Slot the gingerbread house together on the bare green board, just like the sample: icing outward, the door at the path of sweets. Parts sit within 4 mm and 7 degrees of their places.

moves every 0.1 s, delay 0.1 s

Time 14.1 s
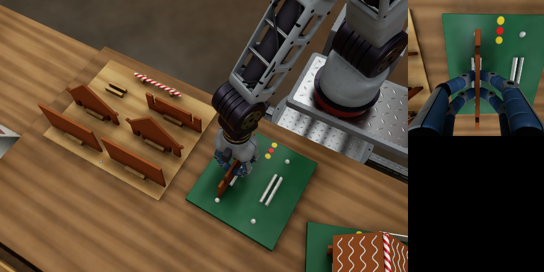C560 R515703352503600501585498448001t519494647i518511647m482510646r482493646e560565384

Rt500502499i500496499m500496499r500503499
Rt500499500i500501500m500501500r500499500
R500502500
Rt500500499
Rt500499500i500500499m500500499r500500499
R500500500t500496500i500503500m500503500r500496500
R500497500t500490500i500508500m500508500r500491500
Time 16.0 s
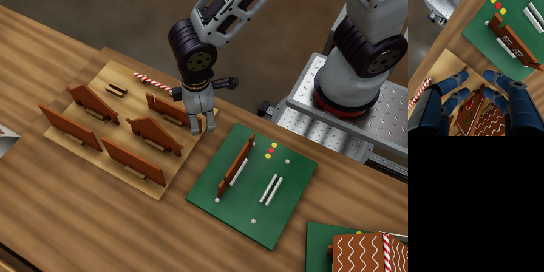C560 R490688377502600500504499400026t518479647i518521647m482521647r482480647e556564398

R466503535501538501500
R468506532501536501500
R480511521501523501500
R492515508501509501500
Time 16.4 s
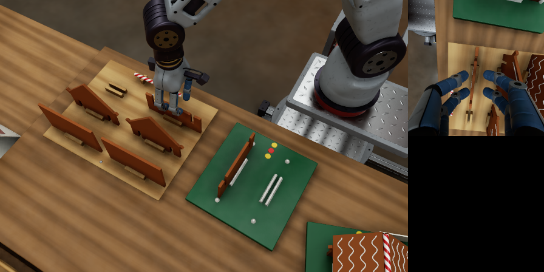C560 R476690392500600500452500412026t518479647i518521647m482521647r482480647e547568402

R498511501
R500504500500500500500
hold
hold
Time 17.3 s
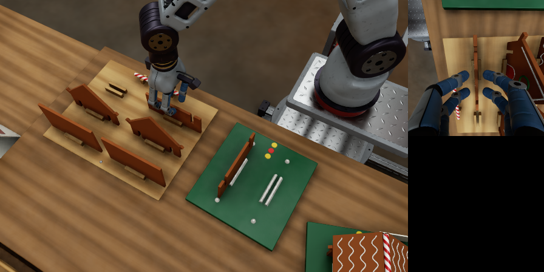C560 R475695393500600500449500414022t518482647i518520647m482519647r482481647e545569402

R500521500t500506500i500494500m500495500r500506500
R501520500t500506500i500494500m500495500r500506500
R500513500t500506500i500494500m500495500r500506500
R500506500t500506500i500494500m500495500r500506500
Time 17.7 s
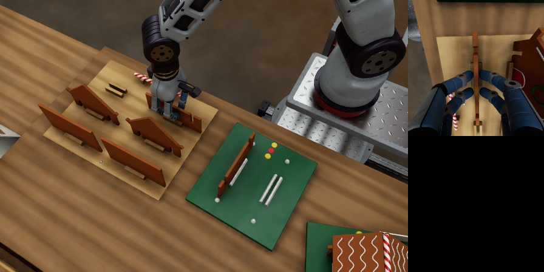C560 R475703393500600500449500414005t518490647i518512647m482512647r482489647e539572401

Rt500501500i500499500m500495500r500506500
Rt500505498i500493497m500494498r500506497
Rt500513493i500480490m500482491r500518490
Rt500521488i500470482m500472483r500528482
Rt500523487i500468480m500469481r500531480
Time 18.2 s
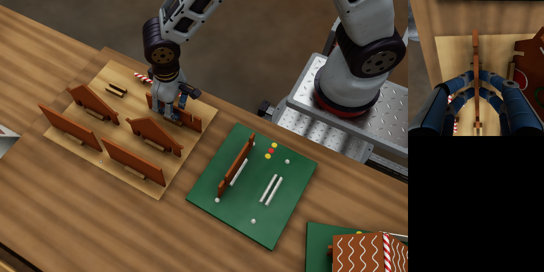C560 R475704393500600500449500414001t518493647i518510647m482510646r482492646e539572401

Ri500468481m500470482
Rt500521488r500530482
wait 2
R500491500
R500481499
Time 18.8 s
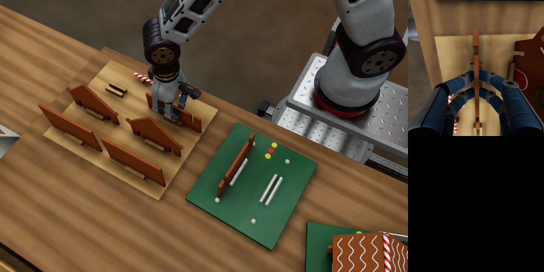C560 R475702393500600500449500414001t518493646i518510646m482510646r482493646e540572402

R503468496500503500500
R508459492500507500500
R519459484500514500500
R528467476500521500500
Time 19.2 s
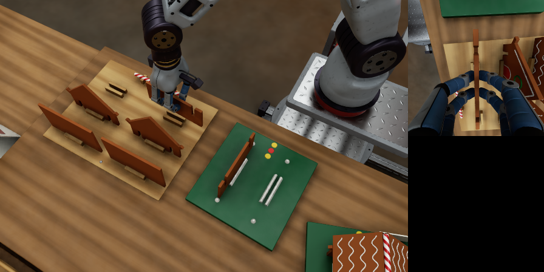C560 R480687389500600500439500421001t518493646i518510646m482510646r482493646e552565402

R536478470500526500500
R541487466499530499500
R542492464499531499500
R543494463499532499500
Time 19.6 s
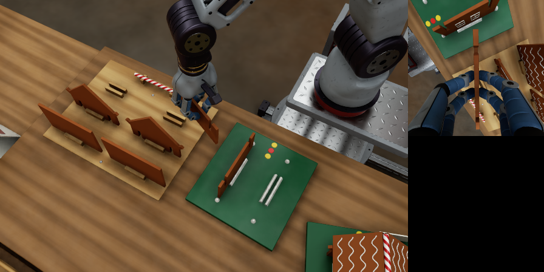C560 R496680374499600499412499453001t518493646i518510646m482510646r482493646e567560399

R543494463499532499500
R543494464499532499500
R542494464499532499500
R542494463499532499500
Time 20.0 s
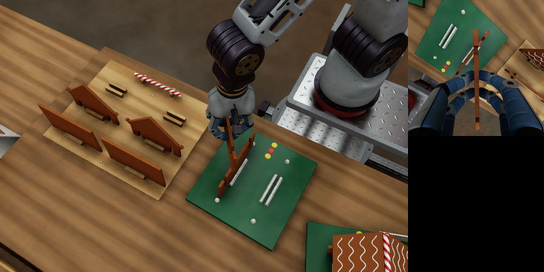C560 R515677358499600498400499500001t518493646i518510646m482510646r482493646e579558399

R542498464499531499500
R540504466499529499500
R534515471499525498500
R527527476499520498500
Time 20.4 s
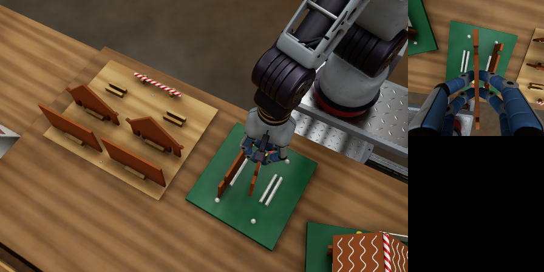C560 R532679343500600498409501542001t518493646i518510646m482510646r482493646e583558397

R517536484499514499500
R510537492499508500500
R504530497
R501520499
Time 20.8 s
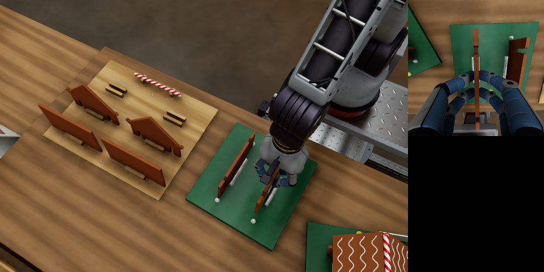C560 R537694338500600497416501554001t518493646i518510646m482510646r482493646e576560387

R500510500
hold
hold
hold
R501502501
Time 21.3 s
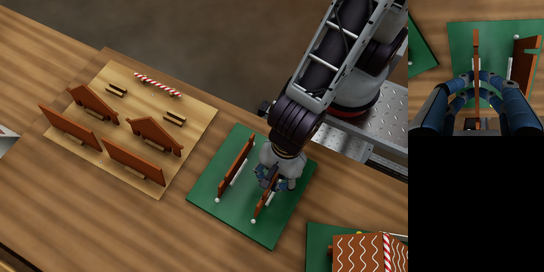C560 R537696338500600497416502554001t518493646i518510646m482510646r482493646e575561386

R502505502501500501500
R502509502
R502511502501499501500
R501510502501499501500
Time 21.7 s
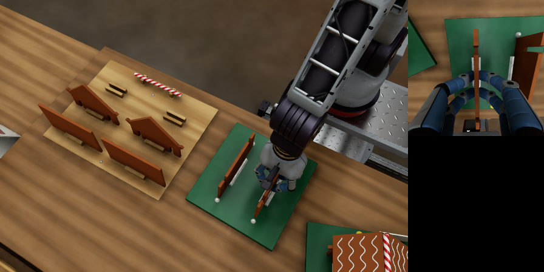C560 R538700339499600498416500554001t518493646i518510646m482510646r482493646e574561383

R501508501
R500507500
R500505500
hold
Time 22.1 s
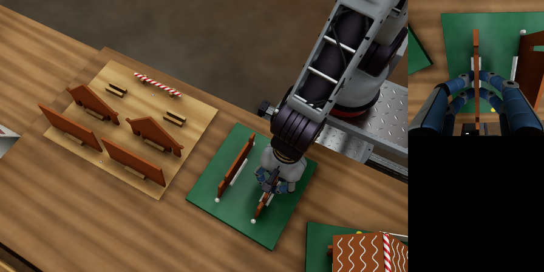C560 R538703339498600498415499553001t518493646i518510646m482509646r482493646e572562381

hold
R500501500t500516491i500475487m500477487r500523487
R500502500t500506498i500491497m500492497r500508497
Rt500499500i500500501m500500501r500500501
Ri500501500m500501500r500499500
Rt500500499
Rt500500499i500500499m500500499r500500499
R500500500t500497499i500502499m500502499r500498499
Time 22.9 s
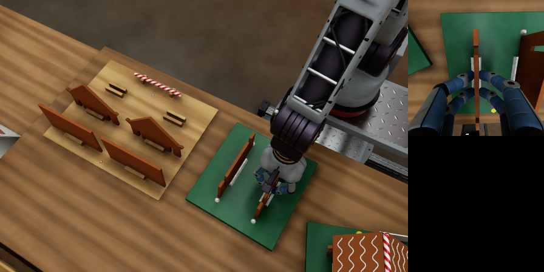C560 R538703339498600498415499553005t519491646i518512647m482512646r482491647e572562381

R500497500t500492500i500507499m500507499r500492499
R500489500t500489501i500510500m500511500r500488500
R499480500500501500500m500508501r500490501
R494467502500503500500i500503500m500503501r500495501
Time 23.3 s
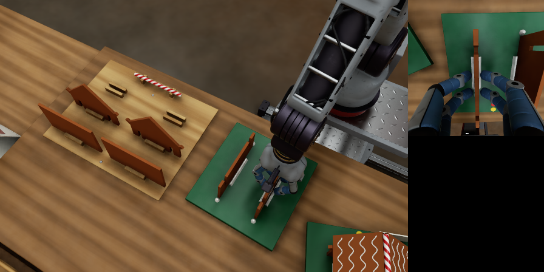C560 R538700339498600498416499554022t519482647i518519646m482520646r482482646e575561385

R487459506500508500500
R471466513500517500500
R456479519500526499500
R448487522500531499500
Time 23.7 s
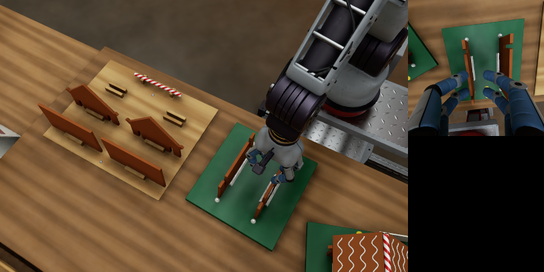C560 R528685344498600498427500569026t519479647i518521646m482521647r482479647e578559394

R446489523501532499500
R445490524501532499500
R446490524501532500500
R446490524501532500500
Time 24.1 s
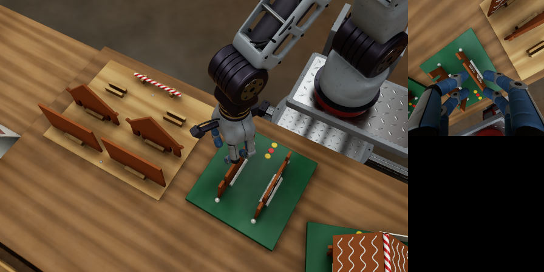C560 R505680354500600498468502595026t519479647i518521646m482521647r482479647e568561394

R446490523501532500500
R446490524501532500500
R446490524501532500500
R447492523501531500500
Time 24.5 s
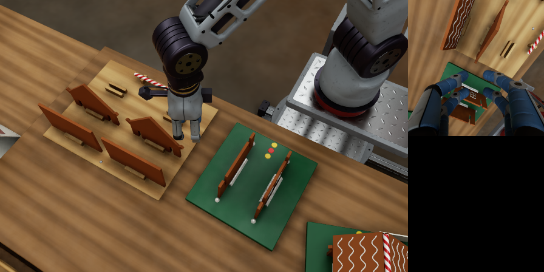C560 R485676364500600499510501599026t519479647i518521646m482521647r482479647e559564394

R451495521501529500500
R467504514501520501500
R485512507501509501500
R496509502
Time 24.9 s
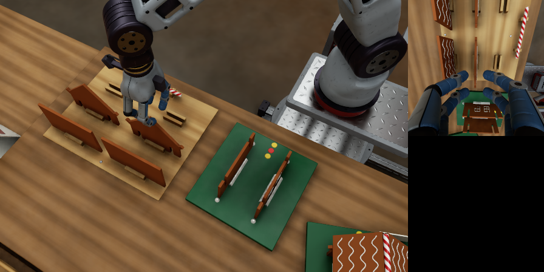C560 R465674373500600499549500587026t519479647i518521646m482521647r482479647e546569396

hold
hold
R500501499500500500500
R500502499t500502500m500498500r500502500
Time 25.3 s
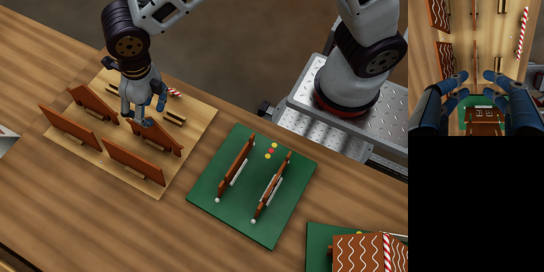C560 R464676374500600500551500586026t519479647i518521646m482521647r482479647e544570395

R501507499t500506500i500496501m500495500r500505500
R501514500r500505500
R502524499t500506500i500495500m500495500r500505500
R502529499t500506500i500494500m500495500r500505500
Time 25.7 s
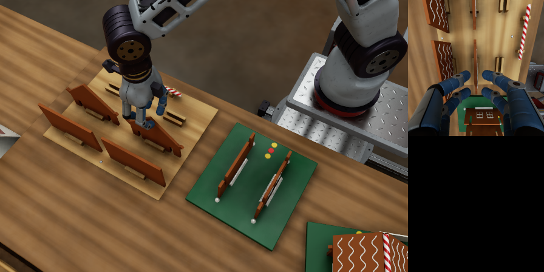C560 R464681373500600500551500586017t519485647i518518647m482517647r482483647e542571394

R501525499t500506500i500494500m500495500r500505500
R501518499t500506500i500494500m500495500r500505500
R501509499t500506500i500494500m500495500r500505500
Rt500501500i500497500m500499500r500506500
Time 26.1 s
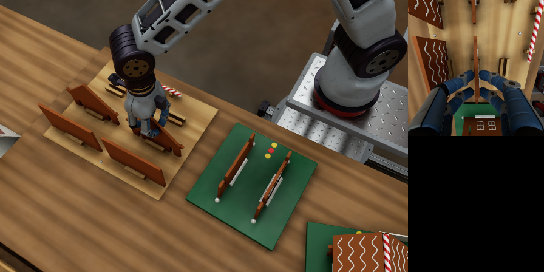C560 R465691373500600500551500586004t519491647i518512647m482512647r482489647e538574393

R500501500t500500499i500499499r500506500
Rt500507497i500491496m500492497r500506497
Rt500516493i500479490m500479491r500517491
Rt500523488i500469482m500469482r500528482
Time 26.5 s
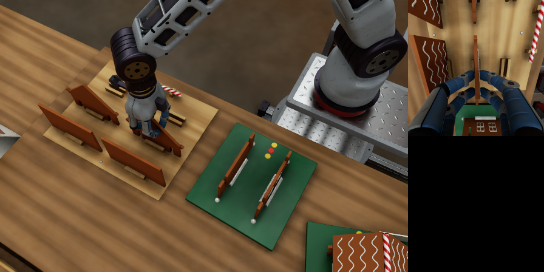C560 R465691373500600500551500586002t519493647i518511647m482511647r482492647e538574393

Rt500524487i500466480m500467480r500530481
Rr500530481
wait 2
R500491500
R501480500
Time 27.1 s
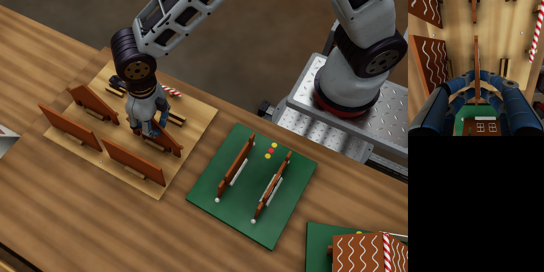C560 R465690373500600500551500586001t519494647i518510647m482509646r482493646e539573393

R505466499
R512457497
R525458495
R537465493500501500500
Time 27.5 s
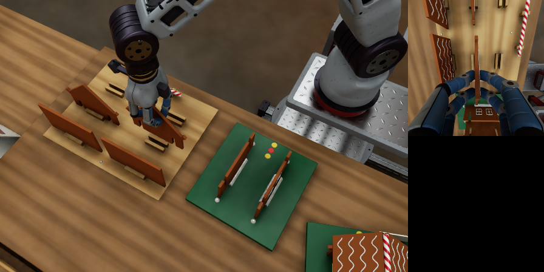C560 R471673371500600500551500586000t519494647i518510647m482509646r482493646e550567396

R547475492
R553484490
R556489490500501499500
R556489490
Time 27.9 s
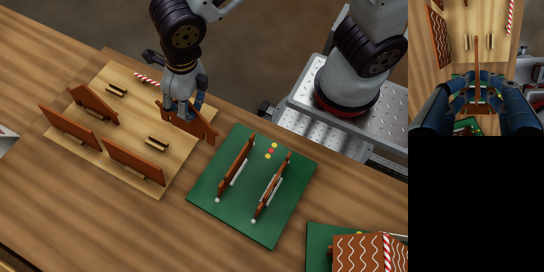C560 R493665367499600500552500585000t519494647i518510647m482509646r482493646e571559399

R556490489500501500500
R556490489
R556490490
R555492490500501499500
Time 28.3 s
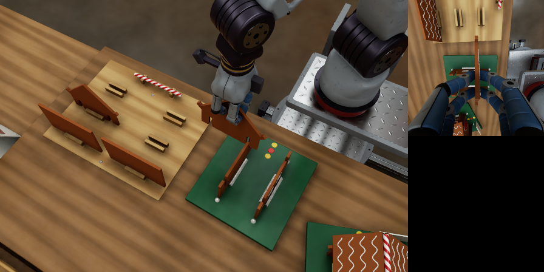C560 R518661362498600500553501585000t519494647i518510647m482509646r482493646e590556406

R549503491
R540514492500501499500
R523519495
R508517499
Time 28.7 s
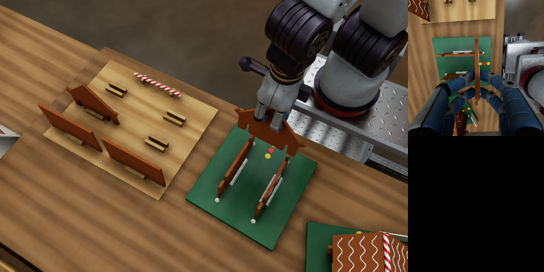C560 R535665359499600500554500584000t519494647i518510647m482509646r482493646e597556412

R501510500
R501503500500500500500
hold
hold
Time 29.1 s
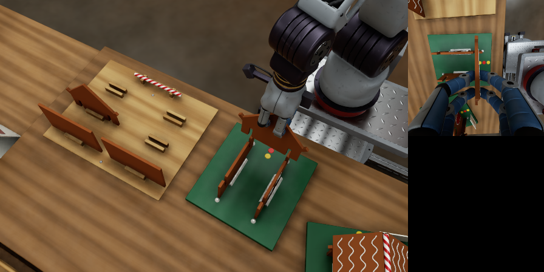C560 R535668359499600500554500584000t519494647i518510647m482509646r482493646e596556411

R499502500500499500500
R499506499500498499500
R500511499501498499500
R500515499
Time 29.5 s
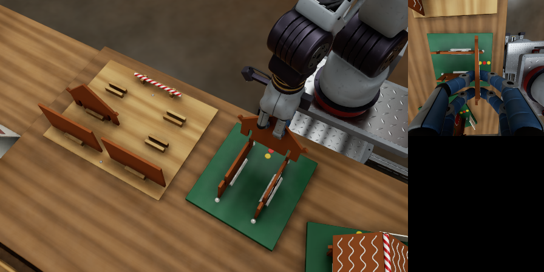C560 R535671358500600501552499585000t519494647i518510647m482509646r482493646e594556409

R500518499500499500500
R501521500
R500520500
R500519500
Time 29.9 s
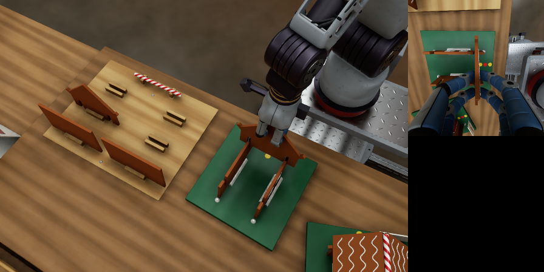C560 R535679358500600501552499586000t519494647i518510647m482509646r482493646e589556405

R500517500
R500516500
R500516500
R500516500
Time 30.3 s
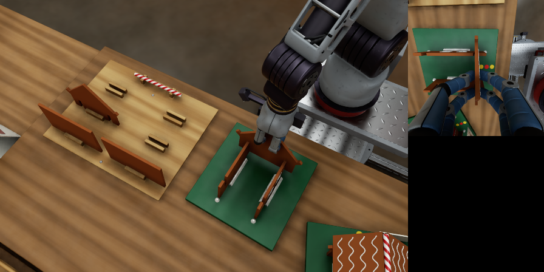C560 R535687358500600501552499586000t519494647i518510647m482509646r482493646e585557401

R500512500
R501507501
hold
R500502500
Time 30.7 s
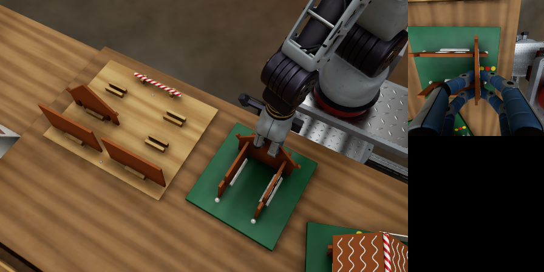C560 R535690358500600501552499586000t519494647i518510647m482509646r482493646e582557399

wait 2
Rt500517491i500474487m500476487r500524486
Rt500506497i500491496m500491496r500509496
R500503500t500499500i500500501m500500501r500500501
Ri500501500m500501500r500499500
hold
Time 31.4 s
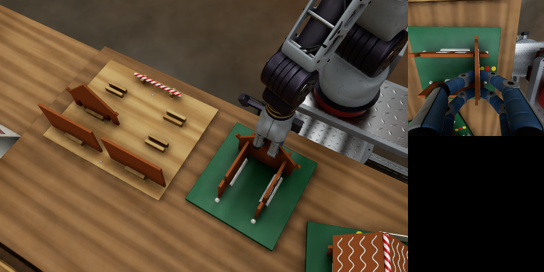C560 R535690358500600501552499586004t519492647i518512648m482511647r482491647e582557398

R501501501t500499500i500500499m500500499r500500499
Rt500497499i500502499m500502499r500498499
R500497500t500492499i500506499m500506499r500493499
R500489500t500489500i500509500m500509500r500489500
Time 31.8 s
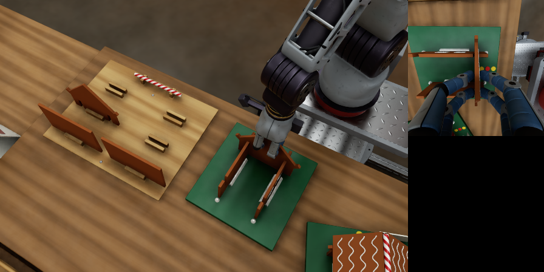C560 R535690358500600501552499586010t519488646i518514646m482514646r482488646e582557399

R499479500t500491500i500508500m500509500
R496466501i500504500m500505500
R489458503i500501500m500501500
R473464509
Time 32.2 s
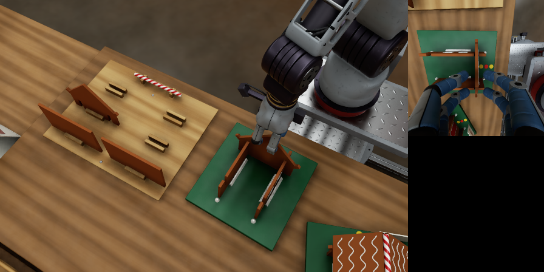C560 R533676359500600501552500586026t519479646i518521646m482521646r482479647e590556406

R457477514
R448490517
R445498519500500500500
R443502519
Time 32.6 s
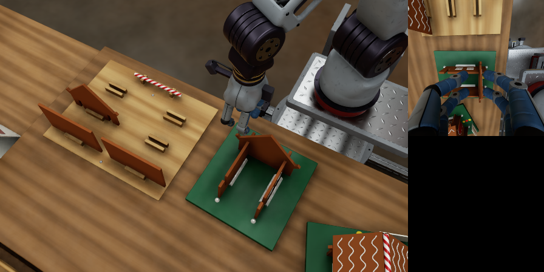C560 R512670366500600500552500586026t519479646i518521647m482521646r482479647e582557403

R442502519
R442502519
R443502519
R443502519
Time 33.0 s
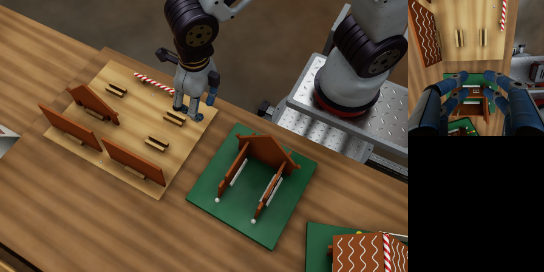C560 R487670375501600500552499586026t519479646i518521647m482521646r482479647e564561399

R443502519
R443502519
R443502519500499501500
R443502519
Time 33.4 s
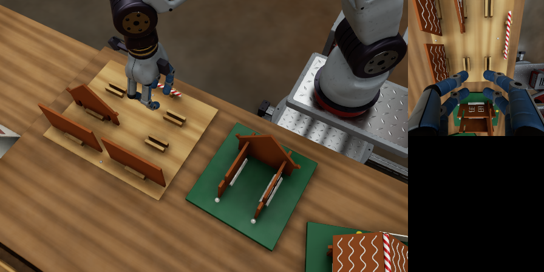C560 R462671384501600500551499586026t519479646i518521647m482521646r482479647e545569400

R443502519
R443502518
R444502518
R445503519
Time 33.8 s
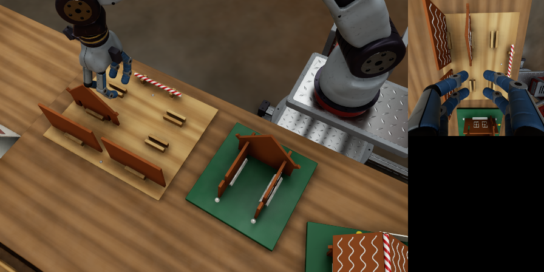C560 R440671392501600500551499586026t519479646i518521647m482521646r482479647e531578401

R449506518499500501500
R466512511
R485515505
R496510501
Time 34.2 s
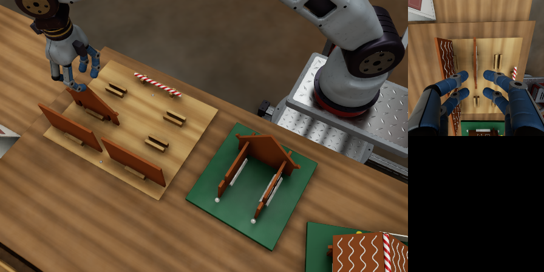C560 R422675398500600500551500586026t519479646i518521647m482521646r482479647e514593404

hold
hold
hold
hold
hold
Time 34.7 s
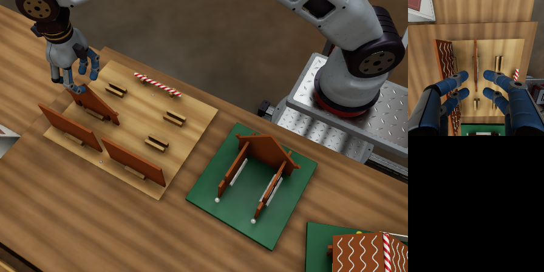C560 R422677398500600500551500586026t519479646i518521647m482521646r482479647e514594404

hold
R501500499
hold
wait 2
R500507500t500503500i500497500m500498500r500503500
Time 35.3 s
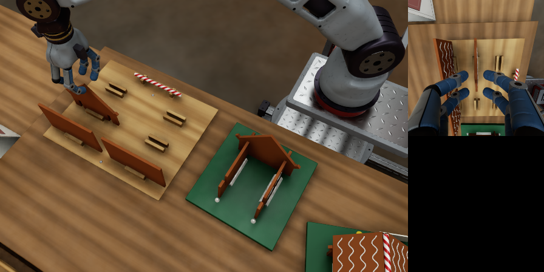C560 R422677398500600500551500586026t519479646i518521647m482521646r482479647e514593404

R500515500t500504500i500495500m500496500r500505500
R500523500t500504500i500495500
R500527500t500504500i500495500m500496500r500505500
R500525500t500504500i500495500m500496500r500505500
